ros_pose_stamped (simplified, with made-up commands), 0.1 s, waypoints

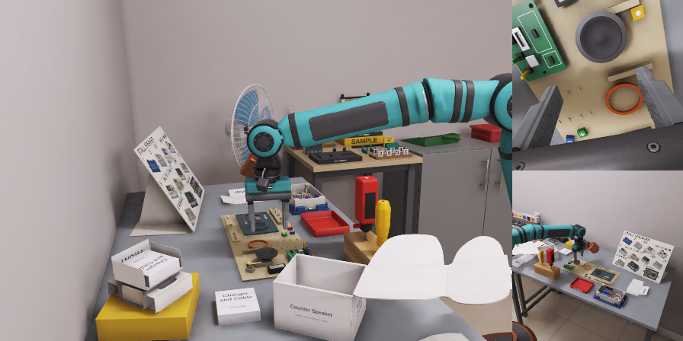R 711 -281 93, 0 0 -100, 98 -18 0, 72. Camera 998 720 515, -24 -94 -26, -96 26 -4
pose: {position: {x: 0.7110, y: -0.2810, z: 0.0934}, orientation: {x: 0.768, y: 0.640, z: -0.002, w: 0.001}}
gripper: {position: 0.0717}

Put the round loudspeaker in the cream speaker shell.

pose: {position: {x: 0.7265, y: -0.2541, z: 0.0694}, orientation: {x: 0.731, y: 0.683, z: 0.002, w: -0.002}}
